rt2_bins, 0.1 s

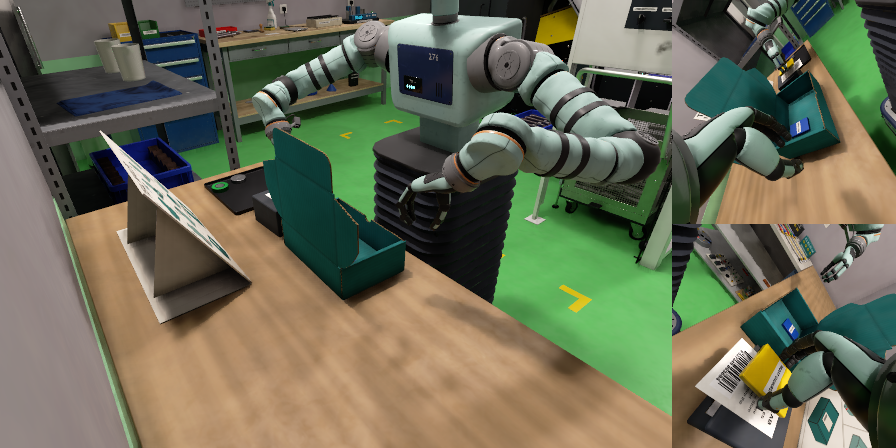R 472 -75 910, 14 -1 -99, 3 100 -1, 50, tips 13 2 105, 18 64 105, 3 65 105. L 432 327 965, 3 -8 -100, -37 93 -9, 30, tips 12 -18 104, 18 -60 105, 3 -60 105. Base. Camera 926 765 1355, -49 -70 -52, -81 59 -4

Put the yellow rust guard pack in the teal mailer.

0 130 152 128 129 129 126 145 128 128 128 128 128 128 128 128 128 128 128 128 128 128 128 160 128 128 128 128 128 128 128 128 128 128 128 128
